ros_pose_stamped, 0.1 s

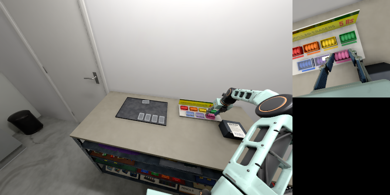R 684 -290 62, 34 0 -94, -1 -100 -1, 56. Base. Camera 6 151 665, 79 15 -60, 18 -98 0
pose: {position: {x: 0.6839, y: -0.2896, z: 0.0623}, orientation: {x: -0.985, y: 0.005, z: -0.172, w: 0.003}}
gripper: {position: 0.0558}
base: {forward: 0.0000, left: 0.0000, turn_left: 0.000}

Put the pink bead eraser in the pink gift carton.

pose: {position: {x: 0.6846, y: -0.2895, z: 0.0601}, orientation: {x: -0.985, y: 0.005, z: -0.172, w: 0.003}}
gripper: {position: 0.0530}
base: {forward: 0.0000, left: 0.0001, turn_left: 0.000}
